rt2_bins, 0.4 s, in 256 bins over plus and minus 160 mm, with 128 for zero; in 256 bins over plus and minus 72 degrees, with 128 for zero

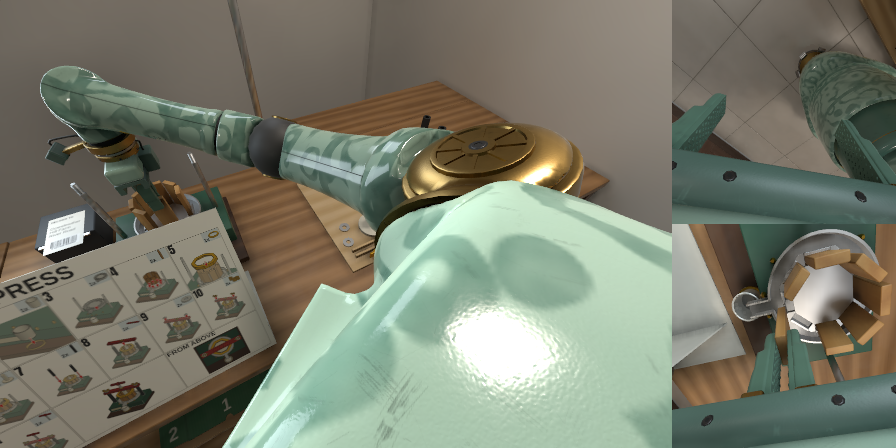R 592 -247 1005, -1 0 -100, 82 -58 -1, 9. L 154 337 781, -1 0 -100, 0 -100 0, 110. Base. Head -63 51. Camera 88 -68 1408, 29 -57 -77, -89 -46 0

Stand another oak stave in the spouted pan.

0 136 133 119 128 128 128 255 128 128 128 128 128 128 0 128 128 128 128 128
